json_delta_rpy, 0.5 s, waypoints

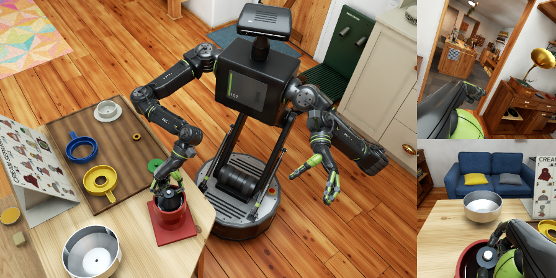R 586 -28 935, 38 40 -83, 71 -70 -2, 21, tips 17 22 107, 18 70 108, 7 45 63, -10 43 56, -22 42 51. L 445 369 1141, 89 -20 -41, -30 -93 -20, 96, tips 15 12 123, 21 -106 124, 4 -106 125, -13 -107 122, -28 -104 102. Base. Camera 1061 377 1965, -57 -31 -76, -52 85 3

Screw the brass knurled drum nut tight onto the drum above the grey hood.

{"right": {"position": {"x": -0.6, "y": 0.6, "z": 28.7}, "rotation": {"roll": -0.1, "pitch": 0.1, "yaw": -1.0}, "grip": 0.30, "thumb": {"thumb_x": -1.0, "thumb_y": -5.8, "thumb_z": 0.0}, "index": {"index_x": -1.0, "index_y": 8.0, "index_z": 0.0}, "middle": {"middle_x": 0.0, "middle_y": -2.0, "middle_z": 10.0}, "ring": {"ring_x": 0.1, "ring_y": -2.4, "ring_z": 4.9}, "little": {"little_x": 1.0, "little_y": -3.2, "little_z": 5.5}}, "left": {"position": {"x": 0.4, "y": 0.3, "z": -0.2}, "rotation": {"roll": 0.0, "pitch": -0.1, "yaw": 0.0}}}
